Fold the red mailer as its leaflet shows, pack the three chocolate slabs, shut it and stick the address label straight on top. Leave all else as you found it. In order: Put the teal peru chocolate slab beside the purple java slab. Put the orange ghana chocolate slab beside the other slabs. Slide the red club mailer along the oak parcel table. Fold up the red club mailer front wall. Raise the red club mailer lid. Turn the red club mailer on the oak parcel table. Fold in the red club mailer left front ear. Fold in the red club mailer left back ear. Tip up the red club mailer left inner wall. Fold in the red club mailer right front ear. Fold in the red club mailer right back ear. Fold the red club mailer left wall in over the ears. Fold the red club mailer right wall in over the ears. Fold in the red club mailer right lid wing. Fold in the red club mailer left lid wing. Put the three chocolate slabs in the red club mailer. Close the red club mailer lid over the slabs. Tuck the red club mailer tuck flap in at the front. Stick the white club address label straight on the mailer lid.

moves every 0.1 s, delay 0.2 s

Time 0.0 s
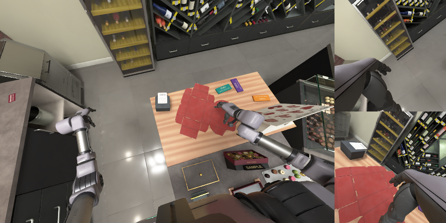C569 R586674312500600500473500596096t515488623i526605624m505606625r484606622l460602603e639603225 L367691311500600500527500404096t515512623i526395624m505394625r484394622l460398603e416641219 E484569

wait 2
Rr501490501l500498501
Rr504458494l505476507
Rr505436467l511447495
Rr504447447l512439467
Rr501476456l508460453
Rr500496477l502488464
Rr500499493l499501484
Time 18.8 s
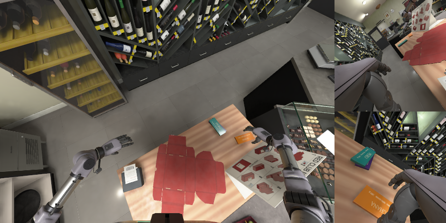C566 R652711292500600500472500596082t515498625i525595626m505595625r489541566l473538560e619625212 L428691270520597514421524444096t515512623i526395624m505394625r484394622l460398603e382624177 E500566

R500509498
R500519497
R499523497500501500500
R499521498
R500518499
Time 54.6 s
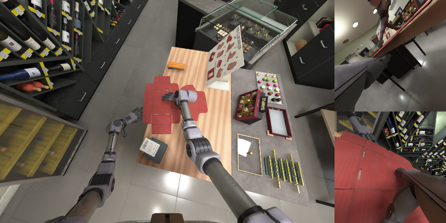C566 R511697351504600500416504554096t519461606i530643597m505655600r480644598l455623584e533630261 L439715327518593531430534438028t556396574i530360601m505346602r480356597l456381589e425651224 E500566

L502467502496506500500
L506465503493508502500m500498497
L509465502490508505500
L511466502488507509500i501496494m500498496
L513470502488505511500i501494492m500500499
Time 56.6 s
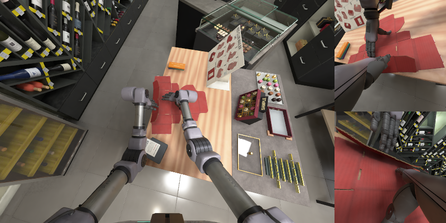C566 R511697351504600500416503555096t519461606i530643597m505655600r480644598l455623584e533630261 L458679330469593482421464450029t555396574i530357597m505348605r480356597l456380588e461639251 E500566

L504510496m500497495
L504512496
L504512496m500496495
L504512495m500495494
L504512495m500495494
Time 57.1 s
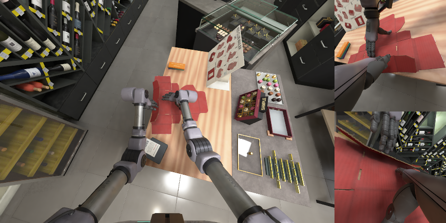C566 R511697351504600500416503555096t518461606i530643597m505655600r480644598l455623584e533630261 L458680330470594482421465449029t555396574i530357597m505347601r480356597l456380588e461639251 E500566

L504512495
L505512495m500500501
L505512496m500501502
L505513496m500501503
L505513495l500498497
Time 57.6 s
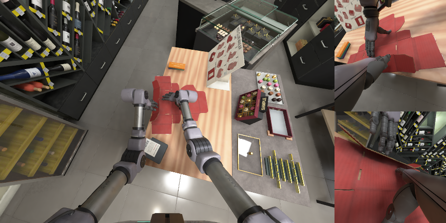C566 R511697351504600500416503555096t518461606i530643597m505655600r480644598l455623584e533630261 L458681330471594483421466449030t555396574i530357597m505345599r480356597l456380588e461640250 E500566

L505513495m500501502
hold
Lm500501502
hold
L505511494m500502502
L504503493m500504504
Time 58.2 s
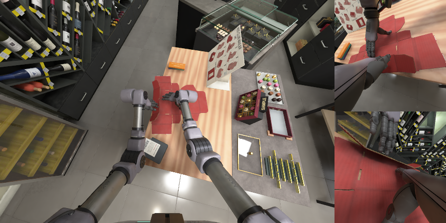C566 R511697351504600500416503555096t518461606i530643597m505655600r480644598l455623584e533630261 L458681330472595484420468449030t555396574i530357597m505345601r480356597l456380588e460640250 E500566

L501496491493502505500
R499517490 L496493491495503503500m500503503
L490494492498503500500m500502502
L484498493500502497500m500501501
L481502495501501495500m500501501
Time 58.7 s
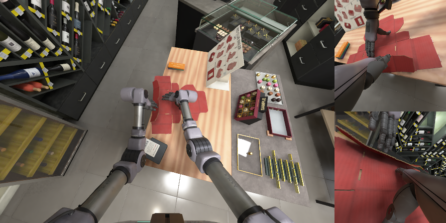C566 R511697351504600500417503555096t517461606i530643597m505655600r480644598l455623584e533630261 L457679329470594481421465450029t555396574i530357597m505347602r480356597l456380588e460640250 E500566

L478506495503501493500i500500501m500499500
L477509496504500493500m500499499
L478511496504500493500
L481511497504501493500m500498498
L488505504504503492500m500497497
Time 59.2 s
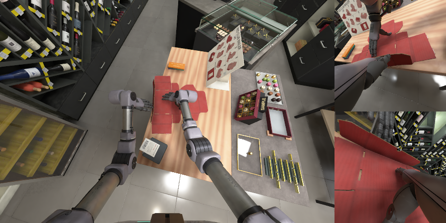C566 R511697351504600500417503555096t516461606i530643597m505655600r480644598l455623584e533630262 L447679327480597486417476450030t555396574i530356597m505346602r480356597l456380588e447644247 E500566

L496496512504507491500i500500499
L504486520505510490500m500498497
L509482523505512489500i500501500m500499499
L510480525505513488500i500499499m500501500
L509481523504512489500m500501501
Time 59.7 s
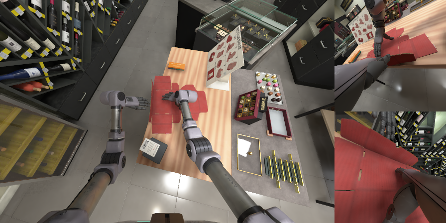C566 R511697351504600500417503555096t516461606i530643597m505655600r480644598l455623584e533630262 L444679333495600495410493457029t555396574i530358598m505346602r480356597l456380588e436642249 E500566

R499518491 L506488513503507493500
hold
L499502497
hold
Lt501500500l499497497
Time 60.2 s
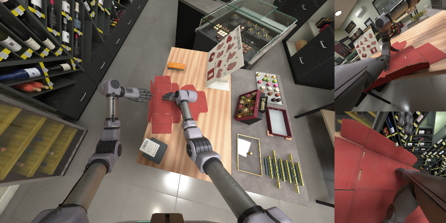C566 R511697351504600501417503555096t517461606i530643597m505655600r480644598l455623584e533630262 L449671343509600501404509472030t555396574i530357597m505346602r480356597l456380588e433634260 E500566

Lt511507504i499505505m500503502r500500501
Lt523532520i498512513m500513511r501505506l500500499
Lt514562538i497527522m500527518r501514512l501506506
Lt481586546i497528520m500534518r503528520l503511512
Lt442588532m500529512r503527517l503514513
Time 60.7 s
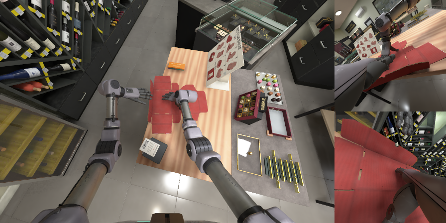C566 R511697351504600501417503555096t517461606i530643597m505655600r480644598l455623584e533630262 L449671343509600502405509472038t572412584i529364605m505354609r480358601l456379586e433634260 E500566

Li499513506m500521506r502520510l503514512
Lt468530500m500512503r501514505l502509507
Lt487512497l501505504
R499517490m500498502l500502498 L501501498500501501500t494499500i500502501m500504501r501506502l501503502
R499512490 L510500498500505502500t495494500i500504501m500506500r501506501l501505503
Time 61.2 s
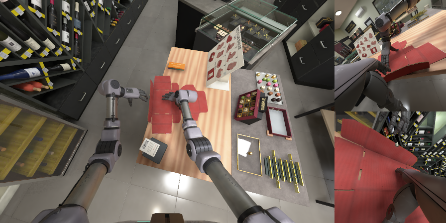C566 R511697351504600501417503555096t517461606i530643597m505655600r480644598l455623584e533630262 L449671343509600502405509472096t521509624i526395624m505392625r484391620l460396602e433634260 E500566

R498506491 L521499498499510503500t498492501i500505501r501506500
R499500492m500494506l500499501 L527499498499512504500i499505500
R500493494m500492509 L528499498500512505500t500495500i500505500m500505500r500505500l501503502
R502481496l500498502 L526499499500512505500i500504500m500505500r501506500l501504502
R507471497l500499502 L522501500500511504500t500496500i500505500m500505500
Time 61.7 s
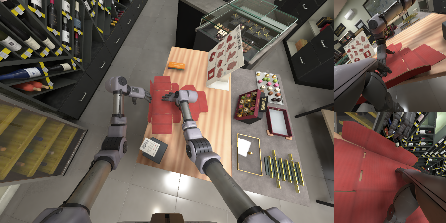C566 R511696349504600499416504555096t515462607i530643597m505654601r480644598l455624583e533631261 L457671343504600500401504486088t515503625i525401626m505399625r484400621l461402605e440632263 E500566

R519473491m500502498 L515504501500507502500t500496500i500505500m500505500r500505500
R525484486499499500500m500504496 L508506499t500495500i500504500m500505500r500505500l501504501
R516496489m500504496l500500499 Li500505500m500505500r500505500l501504502
Rm500503497l500501499 Lt499496500i500505500m500505500r500505500l501502501
Rl500500499 Lt499496500m500505500r500505500l501503501
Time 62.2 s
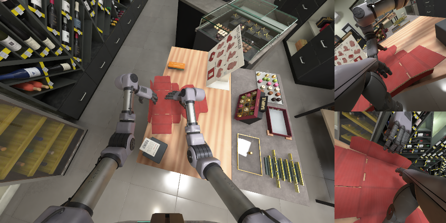C566 R519685345504600499416504554096t516463607i530643597m505652604r480644598l456622585e534636256 L466672342500600500400500499073t516496625i525408626m505407625r485408621l462408608e449628267 E500566

R500500500500500500500l500499501 L500500500t500496500i500505500m500505500r500505500l501506501
Rl500499501 Lt500497500i500505500m500505500r500505500l501503501
Lt500497500i500505500m500505500r500505500l501504500
Lt500497500i500505500m500505500r500505500l501505500
Lt500496500i500505500m500505500r500505500
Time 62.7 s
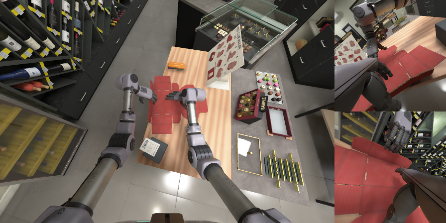C566 R519685345503600499416503554096t516463607i530643597m505654602r480644598l456622585e535636255 L466672342500600500400500499061t515491625i524416625m505415625r486416621l463413609e449628267 E500566

Lt500496500i500505500m500505500r500505500l501505500
Lt500496500i500505500m500505500r500505500l501505500
R502496503501500500500 L500500501t500496500i500505500m500505500r500505500l501505500
R506491505 L501500502t500496500i500505500m500505500r500505500l501505500
R519489498501500499500 L502504502t500496500i499505500m500505500r500505500l501505500
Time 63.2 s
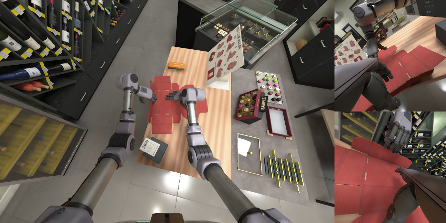C566 R519685345503600499416503554096t516463607i530643597m505654602r480644598l456622585e535636255 L466672343500600500400500499048t515486625i523423626m505422625r487423621l465421609e449628267 E500566

R534490485 L502509501t500496500i499505500m500505500r500505500l501505500
R542492476499499500500 L502512499t500495500i499505500m500505500r500505500l501505500
R544491474 L501512499t500495500i499505500m500505500r500505500l501505500
R543490476499499499500 L501511500t500495500i499506500m500505500r500505500l501505500
R544491475498499499500 L501511501t500495500i499506500m500505500r500505500l501505500
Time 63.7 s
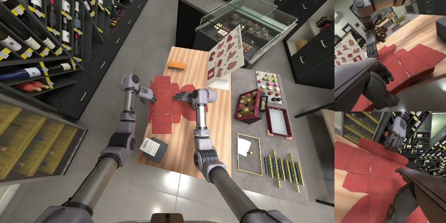C566 R534679339504600500415503553096t516463607i530643597m505654602r480644598l456622585e543641251 L467675343500600500400500499034t515480625i522431626m505430625r487431621l467429609e449628267 E500566

R544492475 L501511500t500495500i499506500m500505500r500505500l501505500
R544491475499499500500 L501511500t500495500i499506500m500505500r500505500l501505500
R542491476499499500500 L501510500t500494500i499506500m500505500r500505500l501505500
R542491476498499500500 L501509500t500494500i499506500m500505500r500505500l501505500
R543491476498499500500 L501505500t500495500i499506500m500505500r500505500l501505500
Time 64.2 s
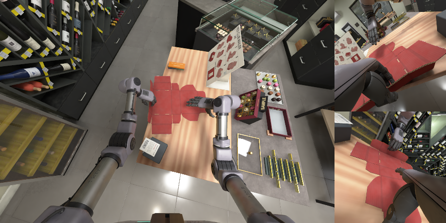C566 R557674325505600499414505551096t516463607i530643597m505654602r480644598l456622585e563647241 L467681343500600500400500499019t515473625i522440626m505437626r488439622l469437609e450628267 E500566

R543491476499499499500 Lt500494500i499507500m500506500r500505500l501505500
R543491476499499499500 Lt500494500m500506500r500505500l501505500
R543491476499499500500 Lt500494500m500506500r500505500l501505500
R531493483 L500501500t500497500i500504499m500503500r500504500l501505500
R513497492 Lt501489496i499509497m500502498r501506500l501507500
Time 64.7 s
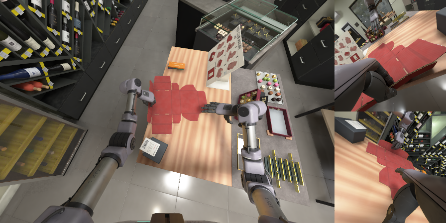C566 R580669312506600497413507549096t516463607i530643597m505654602r480644598l456622585e593642228 L467683343500600500400500499003t515465625i521447626m505446626r489446622l470444609e450628267 E500566

Lt502479491i499513495m500503497
Lt503474488i499516493m500505496r500504498
Lm500504498r500505497
Lt503474489i499516493m500504498
Lr500504498
